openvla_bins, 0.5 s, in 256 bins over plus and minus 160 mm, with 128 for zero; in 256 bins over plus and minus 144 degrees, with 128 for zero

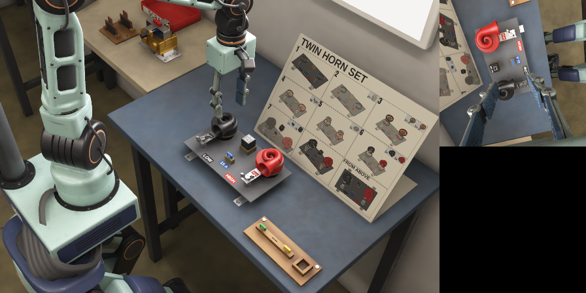R 23 -104 1261, -1 70 72, -76 46 -46, 60. Base. Camera 1056, 1 -69 -72

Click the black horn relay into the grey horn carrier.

done
